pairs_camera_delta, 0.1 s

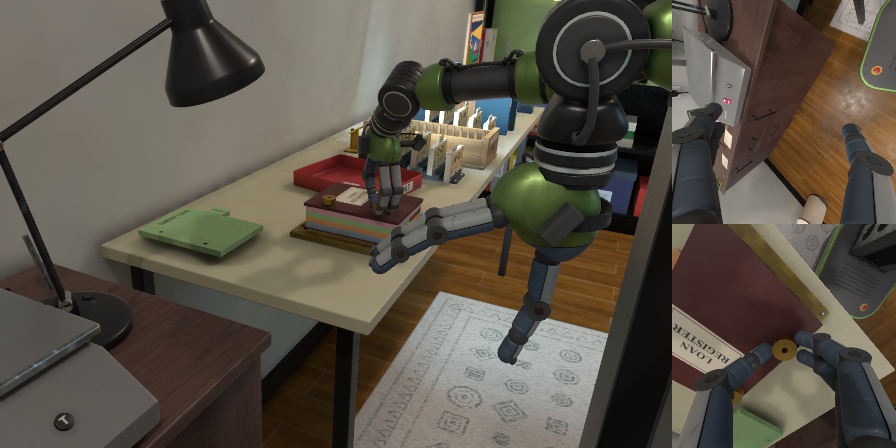R 81 -40 1109, -3 92 38, 38 36 -85, 25, tips 0 -21 145, 12 20 147, -12 21 147. L 101 69 515, -61 70 36, 78 59 18, 126, tips 0 75 145, 12 -74 147, -12 -74 147. Base. Camera 1286, 3 -92 -39

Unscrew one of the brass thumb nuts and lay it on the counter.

R: position x=+1 y=-1 z=+1 rotation rx=-0.8 ry=+26.7 rz=+11.4 grip=+8 thumb thumb_x=+0 thumb_y=-5 thumb_z=+0 index index_x=+0 index_y=+4 index_z=+0 middle middle_x=+0 middle_y=+2 middle_z=+0 | L: position x=+0 y=+0 z=+0 rotation rx=-0.1 ry=+0.0 rz=+0.0 | base forward=+0 left=+0 turn_left=+0.0
